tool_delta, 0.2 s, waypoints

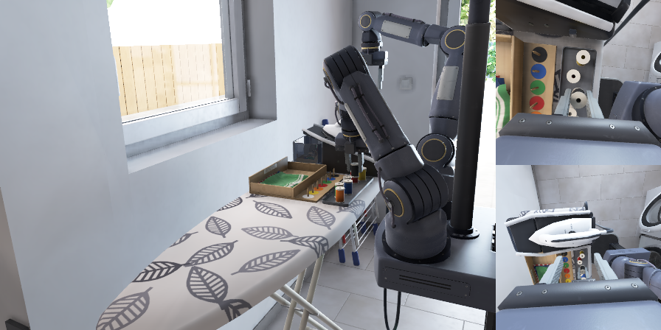R 435 153 1575, 0 100 0, 87 0 -49, 60. L 343 408 1399, 13 97 23, 87 0 -50, 27. Base. Camera 1399, -1 26 96, 100 5 0

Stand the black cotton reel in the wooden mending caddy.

R500500500 L519485478500500500497 B500500500
